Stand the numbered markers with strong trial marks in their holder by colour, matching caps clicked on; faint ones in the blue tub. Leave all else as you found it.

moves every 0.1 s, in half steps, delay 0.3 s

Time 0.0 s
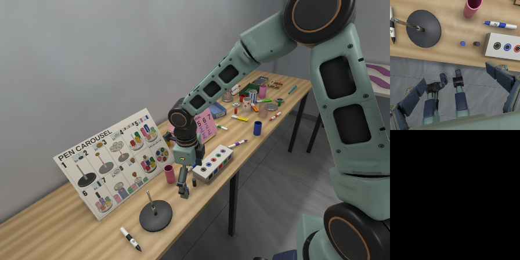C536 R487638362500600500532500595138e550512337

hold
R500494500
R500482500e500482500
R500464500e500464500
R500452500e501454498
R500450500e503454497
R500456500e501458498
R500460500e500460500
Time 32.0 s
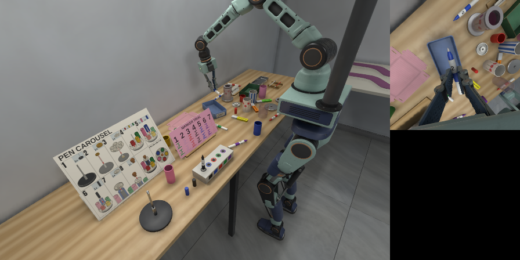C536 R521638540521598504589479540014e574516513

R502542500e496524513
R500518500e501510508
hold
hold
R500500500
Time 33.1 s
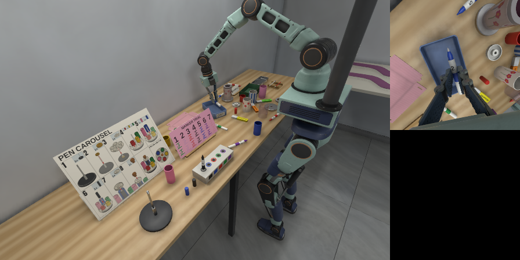C536 R522657541520598503590480540014e569529518

R500542500500496502500
R500536500
R500528500
R500520500
R500510500
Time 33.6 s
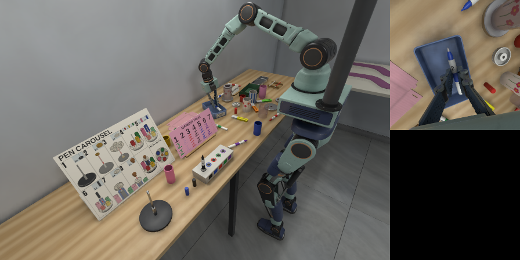C536 R522668542520598504589480542014e566535520

R500504500
hold
hold
R500500500500500500510
R500500500500500500507
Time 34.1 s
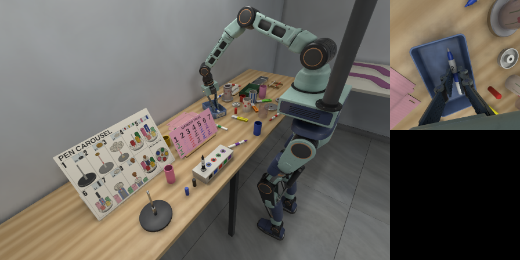C536 R522672542519598504588481542014e565538520

hold
hold
R500496500
R500476500
R502454502500502500500
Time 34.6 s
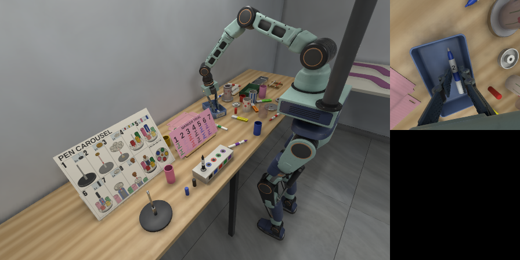C536 R522672542519598504588481542021e565538520

R507438511502510502500
R515434522505520505500e534446498
R518440530507530507500e536450499
R520448534509534509500e534454498
R521454536509536509500
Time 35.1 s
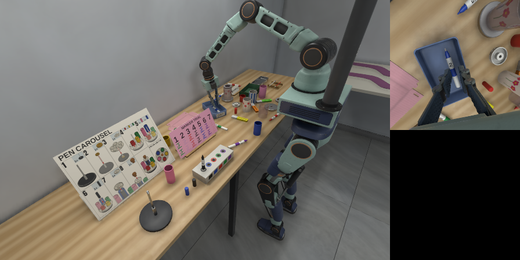C536 R523662544518598505591481538021e567532519

R523456537507536511500
R523458537507536511500
R525458539507536509500
R525460541506536511500
R525462541506536511500
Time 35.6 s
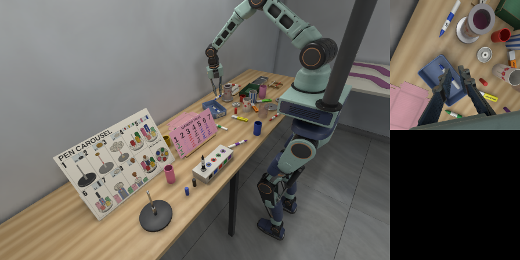C536 R529648553511599507599489505021e577519518

R526464543506536511500
R528468545506536511500
R530472547504536512500
R530474548504536512500
R531478550504536512500
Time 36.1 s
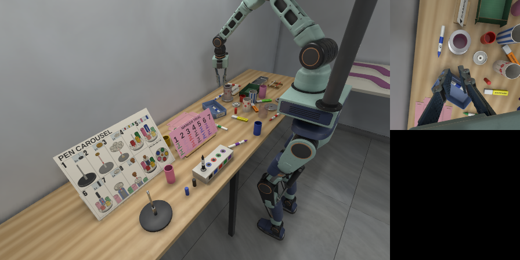C536 R536638564503599510596500471021e585511517

R531482550504536514500
R531486550502536514500
R533490552502536512500e530502516
R531494554502536512500
R531498552502536514500
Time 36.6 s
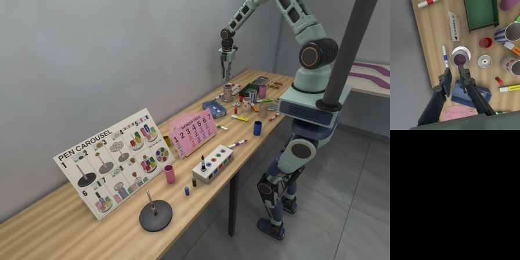C536 R544632578496599513580512441021e593507517

R533500552500536514500
R533502554500536514500
R533506552500534514500
R533508550500536514500
R531512550498536516500
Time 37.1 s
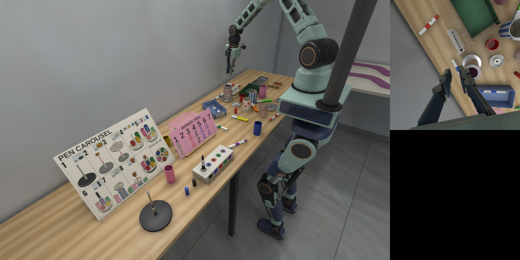C536 R553631592489598516553520417021e600509522

R531514552498534516500
R533518550498534514500
R530520548498534514500
R528524549496536517500
R528528547496536517500
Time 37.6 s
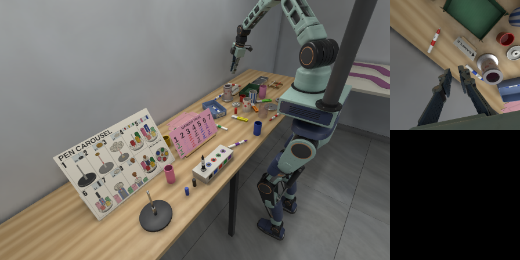C536 R561634607481596519520523405021e606514529

R528532547496534517500
R528534545494534517500
R528536543494534517500
R526536543494534517500e530546526
R526536543494534517500
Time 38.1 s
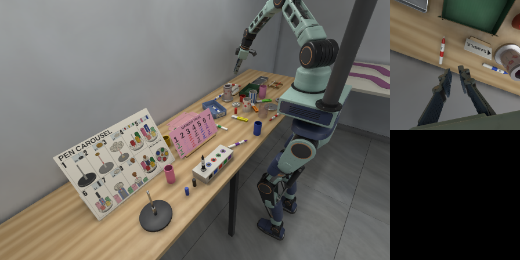C536 R569641620473594522484519403021e612523536

R525538541492532517500
R523540537492532517500
R520538532494530515500
R513534521495520511500
R503526508499512506500
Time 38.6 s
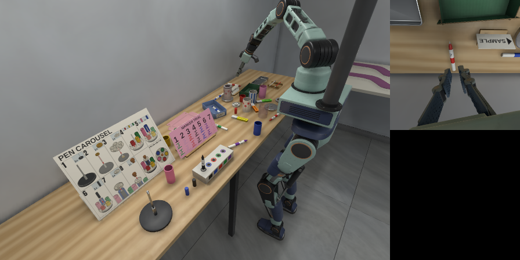C536 R576651631466591525453506412021e619536543

R500514502
hold
hold
hold
R500486502500500500517
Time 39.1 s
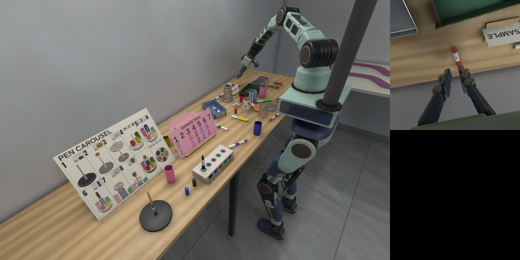C536 R579658635463589527441500419021e621545546

R498478502
R498492502
R500514500
R500516500
R500506500
hold
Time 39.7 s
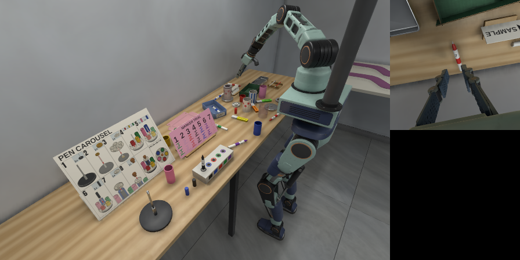C536 R578655635463589527441500419038e621544546

hold
R494510501500498500500
R488520502
R480532501500496500500
R476538501500496500500
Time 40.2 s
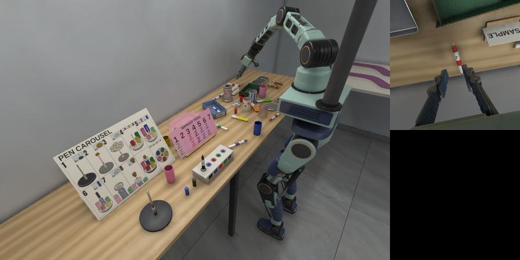C536 R578658635463589527441500419038e621545546

R474542501500496500500
R478542503
R486538504
R491530505
R495520505
